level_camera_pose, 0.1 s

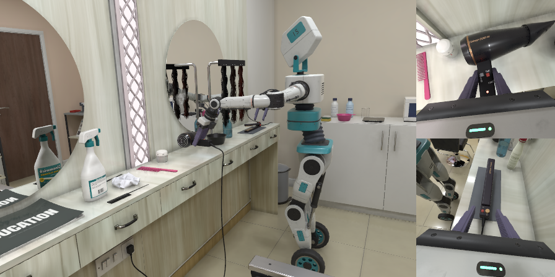R 412 384 2532, -36 70 -61, -86 0 51, 61. L -76 371 1656, -43 86 26, 56 3 83, 40. Base. Camera 1332, -1 21 98, 100 5 0
R603596883464570439414500551061 L481593664457586526556503583040 B500500500

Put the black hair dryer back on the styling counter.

L471594667456585528559504580030
